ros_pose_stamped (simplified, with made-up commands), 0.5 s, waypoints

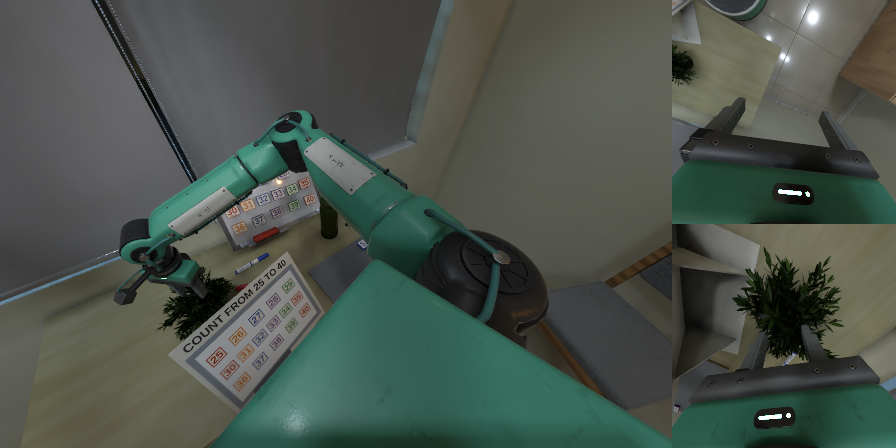R 589 -40 935, 0 -1 -100, 84 55 0, 50. L 504 498 1303, 0 0 -100, 0 100 0, 110. Base. Head -50 45. Camera 107 -60 1489, 45 -54 -71, -77 -64 0
right_pose: {position: {x: 0.5892, y: -0.0397, z: 0.9346}, orientation: {x: 0.476, y: 0.879, z: -0.003, w: 0.001}}
right_gripper: {position: 0.0504}
left_pose: {position: {x: 0.5039, y: 0.4982, z: 1.3034}, orientation: {x: 0.000, y: -1.000, z: 0.001, w: 0.001}}
left_gripper: {position: 0.1100}
base: {forward: 0.0000, left: 0.0000, turn_left: 0.000}
head: {pan: -0.876, tilt: 0.790}

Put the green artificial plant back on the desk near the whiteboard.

right_pose: {position: {x: 0.5888, y: -0.0384, z: 0.9120}, orientation: {x: 0.476, y: 0.879, z: 0.000, w: 0.002}}
left_pose: {position: {x: 0.5040, y: 0.4982, z: 1.3034}, orientation: {x: 0.000, y: -1.000, z: 0.000, w: 0.000}}
